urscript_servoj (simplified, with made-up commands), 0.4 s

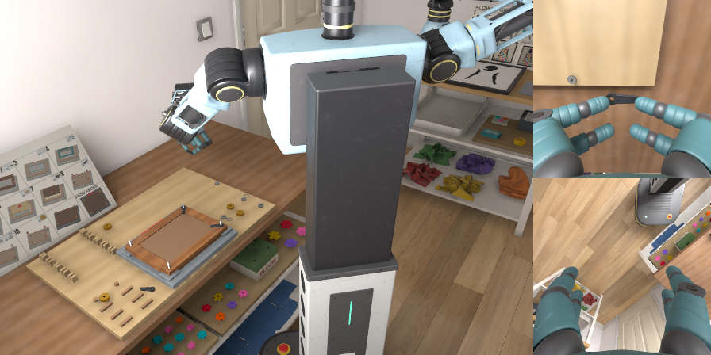R joints 20 115 -12 126 -65 84 118, 341 -369 420, 0 0 -100, 0 100 0, 112, tips 19 -66 131, 19 66 131, -19 66 131, -19 -66 131. L joints 36 30 -26 60 39 -87 -130, 537 356 105, 0 0 -100, 71 71 0, 26, tips 19 21 108, 19 -21 108, -19 -17 107, -19 17 107. Torso joints 819. Base. Camera -881 272 904, 83 -10 -55, -14 -99 -4
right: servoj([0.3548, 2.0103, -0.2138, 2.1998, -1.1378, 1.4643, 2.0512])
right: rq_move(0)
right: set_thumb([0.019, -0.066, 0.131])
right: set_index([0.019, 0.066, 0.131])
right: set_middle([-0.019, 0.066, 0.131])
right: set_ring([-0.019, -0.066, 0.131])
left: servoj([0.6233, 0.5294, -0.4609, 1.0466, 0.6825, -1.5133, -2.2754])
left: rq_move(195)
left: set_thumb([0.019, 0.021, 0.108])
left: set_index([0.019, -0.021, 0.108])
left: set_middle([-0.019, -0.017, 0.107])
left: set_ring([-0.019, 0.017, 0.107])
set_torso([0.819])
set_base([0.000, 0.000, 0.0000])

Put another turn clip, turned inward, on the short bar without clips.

right: servoj([0.3508, 2.0094, -0.2270, 2.2055, -1.1482, 1.4485, 2.0524])
left: servoj([0.6219, 0.5222, -0.4595, 1.0326, 0.6761, -1.5017, -2.2811])
left: rq_move(229)
left: set_thumb([0.019, 0.019, 0.107])
left: set_index([0.019, -0.017, 0.107])
set_torso([0.829])
set_base([0.000, 0.000, -0.0001])
